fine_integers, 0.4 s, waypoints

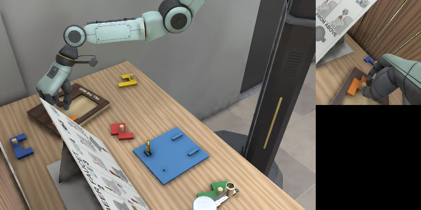R 614 439 832, 0 1 -100, 39 92 1, 13, tips 19 34 149, 20 79 150, 8 52 86, -14 49 77. Base. Camera 39 1118 1554, 23 -73 -65, -95 -31 1
61404,43869,83225,6218,30782,103,1257,1891,3374,14903,2030,7857,15041,844,5225,8647,-1354,4871,7744,0,0,0

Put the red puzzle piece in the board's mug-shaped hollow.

52701,42772,84909,12662,28707,24,1266,1903,3345,14908,2031,7958,15041,742,5251,8924,-1354,4871,7944,0,0,0
